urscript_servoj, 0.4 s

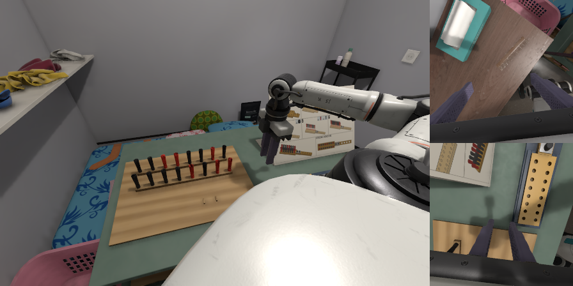R joints 98 114 -99 111 -94 90 -52, 239 -570 875, -1 -1 -100, -76 65 0, 34. L joints -42 130 44 82 119 -88 20, 491 385 1043, 0 0 -100, 0 -100 0, 128. Torso joints 331. Base. Head -55 38. Camera 119 -71 1313, 45 -65 -62, -82 -57 0
servoj([1.7166, 1.9906, -1.7334, 1.9312, -1.6438, 1.5735, -0.9135]) # right
rq_move(188) # right
servoj([-0.7366, 2.2719, 0.7593, 1.4340, 2.0782, -1.5393, 0.3423]) # left
rq_move(0) # left
set_torso([0.331])
set_base([0.000, 0.000, 0.0000])
set_head([-0.9605, 0.6644])

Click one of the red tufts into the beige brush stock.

servoj([1.7126, 1.6693, -1.7659, 1.8278, -1.6017, 1.5255, -0.6986]) # right
servoj([-0.7382, 2.2696, 0.7582, 1.4376, 2.0768, -1.5353, 0.3436]) # left
set_torso([0.333])
